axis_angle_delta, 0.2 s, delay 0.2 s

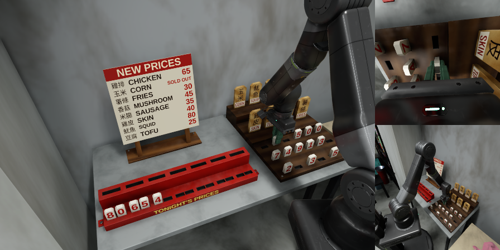R 468 93 14, -1 0 -100, 93 36 -1, 11. Base. Camera -294 399 685, 79 5 -61, 3 -100 -5

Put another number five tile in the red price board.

position: 0.0 0.1 1.1; gripper: 0.0
base: 0.0 0.0 0.0
